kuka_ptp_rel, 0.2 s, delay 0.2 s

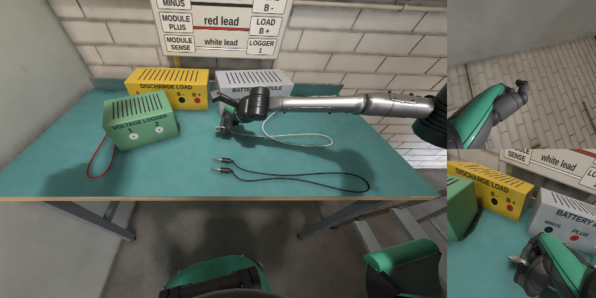R joints 104 52 -107 112 -130 51 -86, 565 -108 23, 6 34 -94, 98 -17 0, 1, tips 18 35 106, 19 56 107, 7 45 63, -10 43 56, -22 41 51. L joints 113 22 -9 117 30 -96 133, 332 164 746, 50 -70 51, -80 -60 -3, 0, tips 52 -88 73, 17 -80 125, 4 -87 125, -13 -88 121, -28 -92 108. Torso joints 205. Base. Head -12 40. Camera 157 -18 400, 63 -16 -76, -20 -98 4

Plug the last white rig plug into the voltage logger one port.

R: PTP_REL {A1 0.05, A2 -0.04, A3 0.06, A4 -0.08, A5 0.13, A6 0.03, A7 -0.11}
R: GRIP(0.0)
